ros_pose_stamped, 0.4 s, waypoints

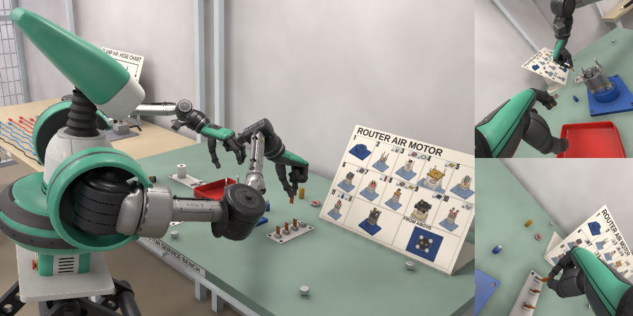R 618 66 111, 7 -20 -98, 96 26 2, 0, tips 15 40 124, 16 54 126, 6 44 67, -10 41 60, -22 40 54. L 531 326 123, 24 -24 -94, -64 69 -34, 68, tips 15 -5 125, 24 -88 126, 6 -88 126, -10 -40 66, -21 -39 59. Base. Camera -81 -1155 722, 37 86 -34, 92 -39 1
right_pose: {position: {x: 0.6175, y: 0.0659, z: 0.1113}, orientation: {x: 0.604, y: 0.790, z: -0.058, w: 0.091}}
right_gripper: {position: 0.0000}
right_thumb: {thumb_x: 0.0146, thumb_y: 0.0400, thumb_z: 0.1242}
right_index: {index_x: 0.0165, index_y: 0.0539, index_z: 0.1256}
right_middle: {middle_x: 0.0064, middle_y: 0.0438, middle_z: 0.0666}
right_ring: {ring_x: -0.0098, ring_y: 0.0411, ring_z: 0.0598}
right_little: {little_x: -0.0216, little_y: 0.0401, little_z: 0.0542}
left_pose: {position: {x: 0.5306, y: 0.3265, z: 0.1232}, orientation: {x: -0.363, y: 0.916, z: -0.158, w: 0.070}}
left_gripper: {position: 0.0679}
left_thumb: {thumb_x: 0.0154, thumb_y: -0.0053, thumb_z: 0.1246}
left_index: {index_x: 0.0240, index_y: -0.0883, index_z: 0.1259}
left_middle: {middle_x: 0.0064, middle_y: -0.0882, middle_z: 0.1256}
left_ring: {ring_x: -0.0096, ring_y: -0.0401, ring_z: 0.0662}
left_little: {little_x: -0.0211, little_y: -0.0390, little_z: 0.0595}
base: {forward: 0.0000, left: 0.0000, turn_left: 0.000}

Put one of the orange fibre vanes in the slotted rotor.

right_pose: {position: {x: 0.5056, y: 0.1401, z: 0.1845}, orientation: {x: 0.611, y: 0.783, z: -0.035, w: 0.111}}
right_thumb: {thumb_x: 0.0151, thumb_y: 0.0465, thumb_z: 0.1222}
right_index: {index_x: 0.0175, index_y: 0.0474, index_z: 0.1235}
right_middle: {middle_x: 0.0064, middle_y: 0.0438, middle_z: 0.0665}
right_ring: {ring_x: -0.0099, ring_y: 0.0408, ring_z: 0.0602}
right_little: {little_x: -0.0213, little_y: 0.0402, little_z: 0.0543}
left_pose: {position: {x: 0.5303, y: 0.3267, z: 0.1229}, orientation: {x: -0.363, y: 0.916, z: -0.158, w: 0.070}}
left_thumb: {thumb_x: 0.0152, thumb_y: -0.0051, thumb_z: 0.1246}
left_index: {index_x: 0.0240, index_y: -0.0884, index_z: 0.1259}
left_middle: {middle_x: 0.0064, middle_y: -0.0883, middle_z: 0.1256}
left_ring: {ring_x: -0.0096, ring_y: -0.0402, ring_z: 0.0662}
left_little: {little_x: -0.0214, little_y: -0.0395, little_z: 0.0591}
